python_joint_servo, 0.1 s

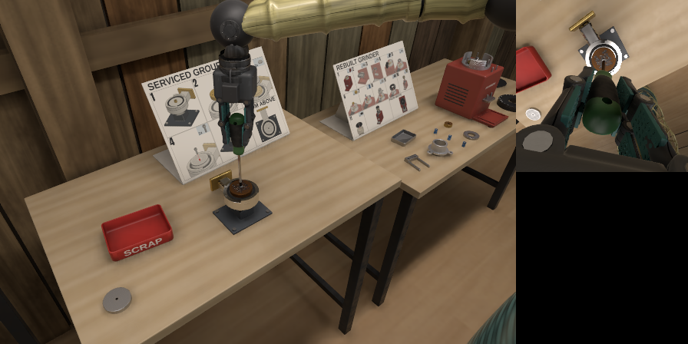R joints 114 13 71 83 -62 -80 96, 771 122 253, -4 3 -100, -52 -85 -1, 30. Torso joints 655. Camera 78 317 704, 74 -26 -62, -34 -94 -2
arm.servo_j([1.988, 0.220, 1.238, 1.455, -1.086, -1.389, 1.671])
arm.gripper.move(0.030)
torso.move(0.655)

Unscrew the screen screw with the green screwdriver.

arm.servo_j([1.951, 0.222, 1.287, 1.442, -1.121, -1.452, 1.230])
arm.gripper.move(0.021)
